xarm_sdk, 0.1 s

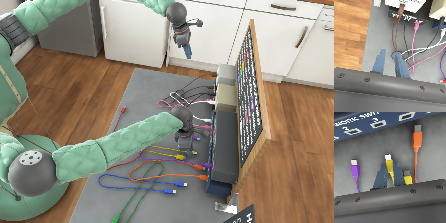R 992 7 16, 31 2 -95, 6 -100 0, 14. L 887 415 213, 39 2 -92, 6 -100 0, 22. Camera 968 -636 902, -10 68 -72, 97 23 8
right.set_servo_cartesian([991.9, 7.1, 16.4, -179.9, -18.1, 3.2])
right.set_gripper_position(108)
left.set_servo_cartesian([887.3, 414.9, 213.5, 179.7, -23.1, 3.4])
left.set_gripper_position(170)

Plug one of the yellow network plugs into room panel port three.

right.set_servo_cartesian([991.8, 7.2, 26.5, -179.8, -18.1, 3.2])
right.set_gripper_position(0)
left.set_servo_cartesian([887.3, 414.7, 213.5, 179.7, -23.1, 3.5])
